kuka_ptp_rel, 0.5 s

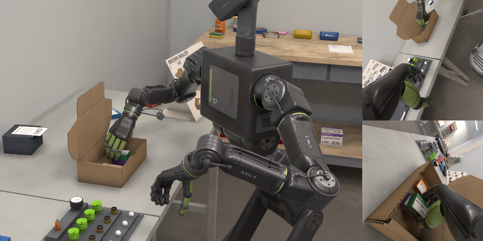R joints -26 51 13 136 51 -58 -28, 346 -293 891, 29 -19 -94, 64 76 5, 44, tips 14 15 124, 21 74 126, 4 75 125, -13 74 121, -28 69 109. L joints 29 58 -19 114 89 -79 -48, 422 250 977, 18 2 -98, -19 98 -2, 52, tips 15 -13 124, 21 -81 125, 4 -80 125, -12 -81 121, -28 -83 109. Torso joints 452. Base. Camera 1034 1321 1704, -47 -80 -36, -86 50 1

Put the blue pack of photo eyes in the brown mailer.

R: PTP_REL {A1 5.74, A2 6.93, A3 4.29, A4 -1.09, A5 15.80, A6 -7.69, A7 5.85}
R: GRIP(78.6)
R: SET_thumb({thumb_x 1.1, thumb_y -14.2, thumb_z 0.1})
R: SET_index({index_x 0.0, index_y 17.9, index_z 0.1})
R: SET_middle({middle_x 0.0, middle_y 17.7, middle_z 0.1})
R: SET_ring({ring_x 0.0, ring_y 16.7, ring_z 0.6})
R: SET_little({little_x 0.1, little_y 22.9, little_z -2.1})
L: GRIP(52.3)
